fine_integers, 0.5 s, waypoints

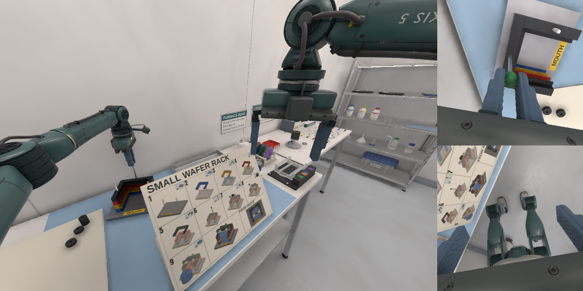R 413 -56 376, 0 0 -100, 0 -100 0, 110. L 562 500 182, 0 0 -100, -89 -45 0, 15. Base. Camera 119 19 520, 88 19 -44, 21 -98 0
41283,-5584,37641,-31411,-2,-2,11000,56228,50003,18236,26725,-16511,1,1469,0,0,0

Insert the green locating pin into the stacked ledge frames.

41263,-5605,37619,-31411,-6,-8,11000,56210,50011,16921,26724,-16505,-4,0,-3,5,1
